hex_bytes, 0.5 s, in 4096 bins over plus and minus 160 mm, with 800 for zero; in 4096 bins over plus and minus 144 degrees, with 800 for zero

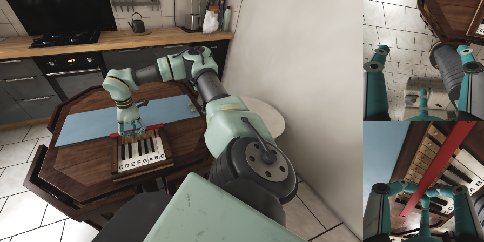R -210 476 430, 3 100 -6, 31 -7 -95, 16, tips 0 -23 133, 9 9 130, -8 9 130. L -489 212 81, 0 100 0, 56 0 83, 142, tips 0 82 147, 71 -41 147, -71 -41 147. Base. Head -56 43. Camera 1292, 0 68 73, 100 0 0

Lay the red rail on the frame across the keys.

8037F18C57F5805800FF2800800800800800800800800800800800800800800800000800800800800800800800800800800800800800800
